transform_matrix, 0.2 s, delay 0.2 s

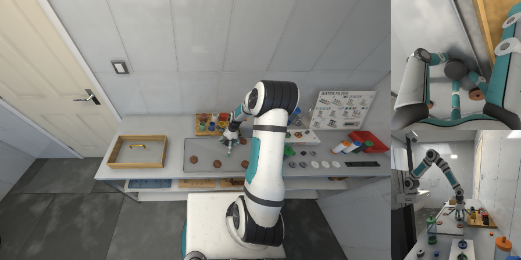R 562 -63 23, 0 0 -100, 15 -99 0, 60, tips 0 -38 146, 113 -37 129, 22 31 147, -23 31 146, -113 -37 129. Base. Camera 20 186 820, 64 -1 -77, -1 -100 0
matrix: 0.989 0.151 -0.004 0.562 0.151 -0.989 -0.003 -0.063 -0.005 0.003 -1.000 0.023; gripper: 0.060; thumb: 0.000 -0.038 0.146; index: 0.113 -0.037 0.129; middle: 0.022 0.031 0.147; ring: -0.023 0.031 0.146; little: -0.113 -0.037 0.129
base: 0.000 0.000 0.000

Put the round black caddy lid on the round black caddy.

matrix: 0.989 0.151 -0.002 0.561 0.151 -0.989 -0.003 -0.063 -0.002 0.003 -1.000 0.019; gripper: 0.058; thumb: 0.000 -0.036 0.146; middle: 0.020 0.028 0.147; ring: -0.021 0.030 0.146; little: -0.113 -0.036 0.129
